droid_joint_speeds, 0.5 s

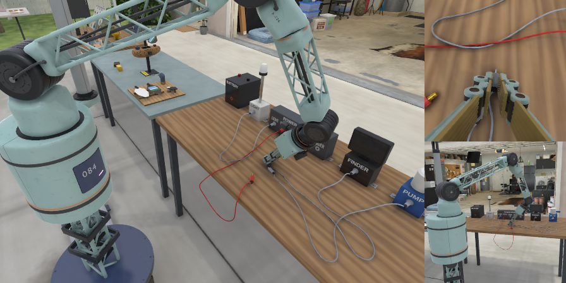R joints -19 66 88 -142 -54 29, 694 402 29, -45 37 -81, 64 76 -1, 11. Torso joints 248. Base. Camera 775 -515 742, -28 77 -57, 94 35 0

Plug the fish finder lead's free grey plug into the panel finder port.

[0.05, -0.17, 0.26, 0.40, 0.24, 0.12, 1.00, 0.000, 0.000, 0.000, 0.000]
